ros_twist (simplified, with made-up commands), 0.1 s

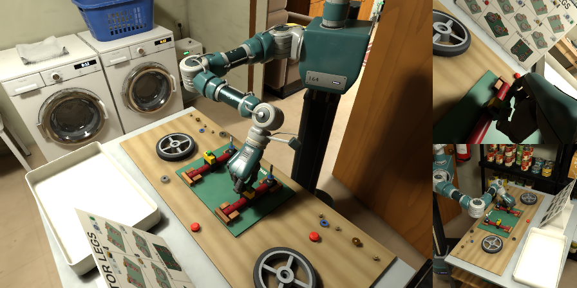R 552 -87 76, 0 0 -100, 95 -30 0, 3, tips 17 33 106, 19 58 107, 7 45 63, -10 43 56, -22 42 51. Base. Camera 1060 118 703, -67 -39 -64, -47 88 -5

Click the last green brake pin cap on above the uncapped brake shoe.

twist: {linear: {x: 0.001, y: 0.000, z: 0.020}, angular: {x: 0.00, y: 0.00, z: 0.00}}
gripper: {position: 0.005}
thumb: {thumb_x: 0.000, thumb_y: -0.014, thumb_z: -0.001}
index: {index_x: -0.001, index_y: 0.011, index_z: 0.000}
middle: {middle_x: 0.000, middle_y: 0.000, middle_z: 0.000}
ring: {ring_x: 0.000, ring_y: 0.000, ring_z: 0.000}
little: {little_x: 0.000, little_y: 0.000, little_z: 0.000}
cmd_vel: {linear: {x: 0.000, y: 0.000}, angular: {z: 0.00}}
